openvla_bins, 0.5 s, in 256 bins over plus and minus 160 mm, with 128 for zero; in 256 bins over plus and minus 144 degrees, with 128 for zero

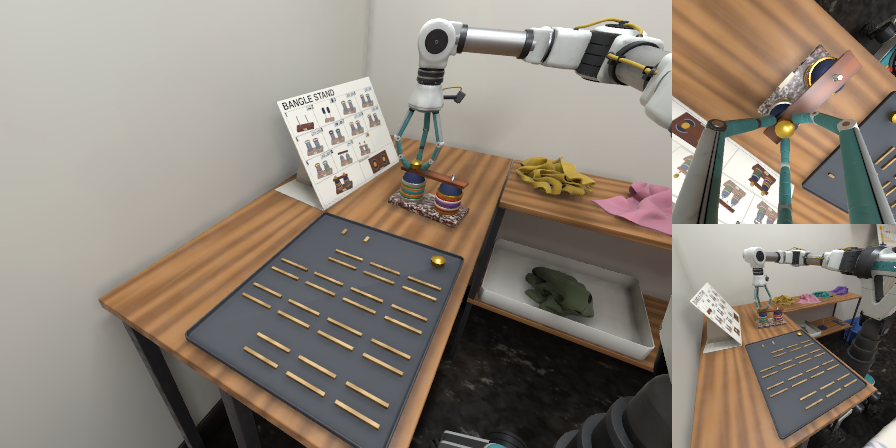R 214 -160 889, -1 83 56, -42 51 -75, 31, tips 0 -21 199, 20 9 199, -19 13 199. Camera 485, 1 -83 -56

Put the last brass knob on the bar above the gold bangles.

129 112 94 128 120 123 57 128 126 128 129 129 128 127 128 128
